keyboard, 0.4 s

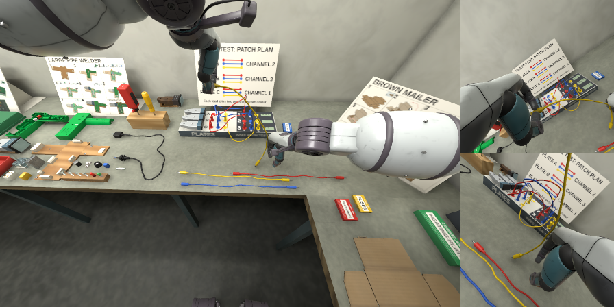R 178 507 385, 2 100 -3, -18 3 98, 14, tips 21 34 153, 23 82 155, 9 54 93. L -55 215 410, -4 100 8, -4 7 -100, 0, tips 24 -44 132, 27 -69 135, 9 -56 79. Base. Camera 1352, 0 78 63, 100 0 0

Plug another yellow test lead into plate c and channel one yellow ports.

R> a43 r1 w14 x1 L> a69 f2 w14 q1
